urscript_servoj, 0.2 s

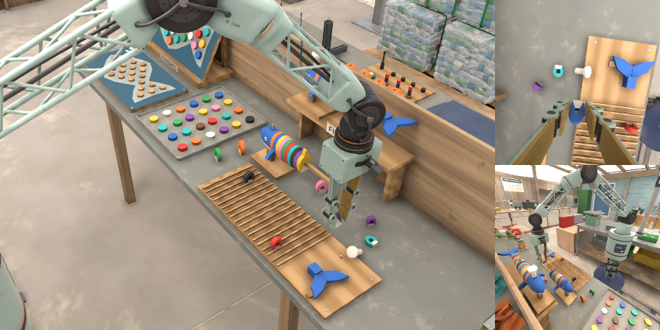R joints 51 57 77 2 48 67, 621 -721 75, 1 4 -100, -87 49 1, 34. Torso joints 187. Base. Camera -346 -917 1027, 70 33 -63, 43 -90 0
servoj([0.8948, 0.9910, 1.3373, 0.0392, 0.8407, 1.1609])
rq_move(206)
set_torso([0.187])
set_base([0.000, 0.000, 0.0000])

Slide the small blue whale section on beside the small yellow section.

servoj([0.9501, 1.0392, 1.2281, 0.2500, 0.9930, 0.9806])
rq_move(219)
set_base([0.000, 0.000, 0.0004])
